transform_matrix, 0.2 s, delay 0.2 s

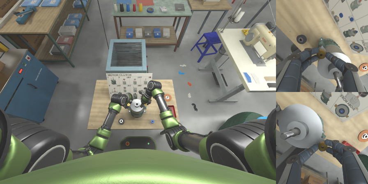R 428 -61 942, 0 0 -100, 68 -74 0, 17, tips 0 -18 146, 12 15 147, -12 17 147. L 430 79 942, 0 0 -100, 75 -66 0, 16, tips 0 17 145, 12 -16 146, -12 -16 146. Base. Head 0 63. Camera 97 1 1824, 45 0 -89, 0 -100 0
right matrix: 0.737 0.676 -0.001 0.428 0.676 -0.737 -0.003 -0.061 -0.003 0.002 -1.000 0.942; gripper: 0.017; thumb: 0.000 -0.018 0.146; index: 0.012 0.015 0.147; middle: -0.012 0.017 0.147
left matrix: 0.657 0.754 0.003 0.430 0.754 -0.657 0.003 0.079 0.004 0.000 -1.000 0.942; gripper: 0.016; thumb: 0.000 0.017 0.145; index: 0.012 -0.016 0.146; middle: -0.012 -0.016 0.146
base: 0.000 0.000 0.000
head: 0.000 1.098

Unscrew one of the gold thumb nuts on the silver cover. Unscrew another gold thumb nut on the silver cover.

right matrix: 0.989 -0.148 0.000 0.430 -0.148 -0.989 -0.007 -0.061 0.001 0.007 -1.000 0.944; gripper: 0.032; thumb: 0.000 -0.026 0.146; index: 0.012 0.024 0.147; middle: -0.012 0.023 0.147
left matrix: 0.999 -0.034 0.003 0.428 -0.034 -0.999 0.008 0.079 0.003 -0.008 -1.000 0.944; gripper: 0.030; thumb: 0.000 0.025 0.145; index: 0.012 -0.022 0.147; middle: -0.012 -0.022 0.146
